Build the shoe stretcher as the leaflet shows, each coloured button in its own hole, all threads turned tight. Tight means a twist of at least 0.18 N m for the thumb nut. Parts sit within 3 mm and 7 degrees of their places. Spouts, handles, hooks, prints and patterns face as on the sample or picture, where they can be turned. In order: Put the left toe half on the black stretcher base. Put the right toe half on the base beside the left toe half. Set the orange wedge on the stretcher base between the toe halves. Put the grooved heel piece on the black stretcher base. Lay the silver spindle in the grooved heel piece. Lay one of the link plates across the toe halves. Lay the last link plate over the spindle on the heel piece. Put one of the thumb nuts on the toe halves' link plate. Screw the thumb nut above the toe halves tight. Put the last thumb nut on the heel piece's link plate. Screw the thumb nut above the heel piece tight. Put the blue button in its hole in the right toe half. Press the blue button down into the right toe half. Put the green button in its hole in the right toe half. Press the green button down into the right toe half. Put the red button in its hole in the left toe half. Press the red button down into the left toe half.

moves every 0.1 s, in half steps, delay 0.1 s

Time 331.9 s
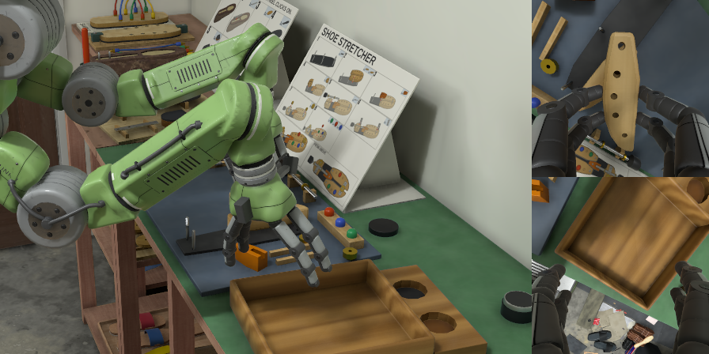C525 R501669534521597508581487443126t518426647i518574647m482574647r482426647e421648534 L496679624500600501420499560036t519526646i518474646m482475646r482526646e422636624

L536488440499570498500
L531492449499558498500
L521504465500540500500
L510516481499522498500
L502518493499510498500
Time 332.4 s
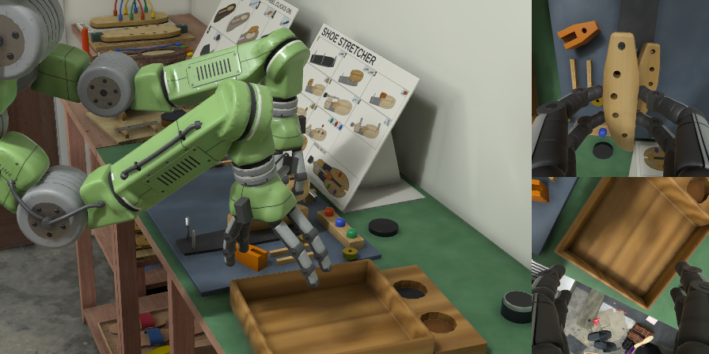C525 R501670534521597508581487443126t518426647i518574647m482574647r482426647e421648534 L504679611499600501461499592036t519526646i518474646m482475646r482526646e429631619

hold
hold
hold
hold
L497500503
L498506504
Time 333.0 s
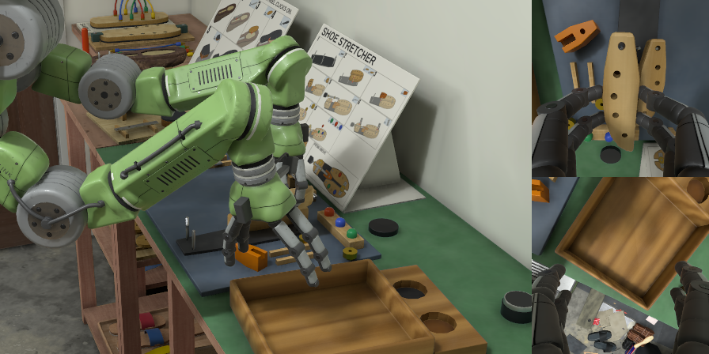C525 R501669534521597508581487443126t518426647i518574647m482574647r482426647e421648534 L505681610500600500464500593036t519526646i518474646m482475646r482526646e429632619

L498508504498500501500
L497508503
L498508501
L497510500
L497510500
